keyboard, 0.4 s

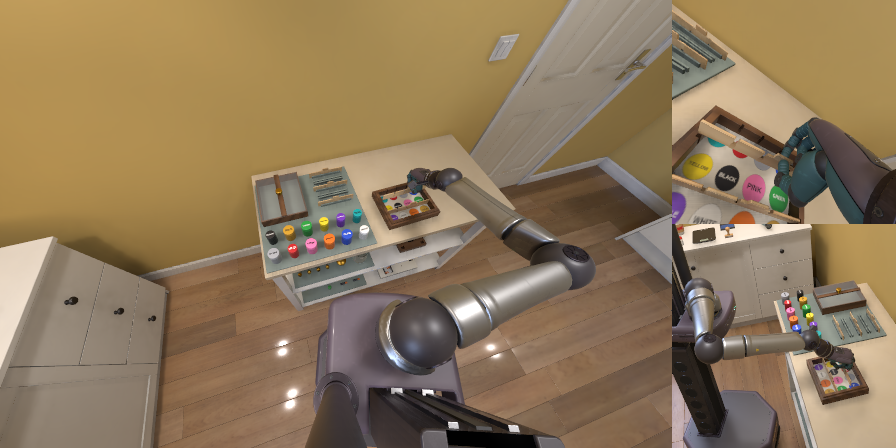R 315 733 617, -3 99 11, -22 -11 97, 0, tips 18 38 107, 19 52 109, 7 45 63, -10 43 56, -22 41 51. Base. Camera 811, 0 86 52, 100 0 0

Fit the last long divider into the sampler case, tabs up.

> f3
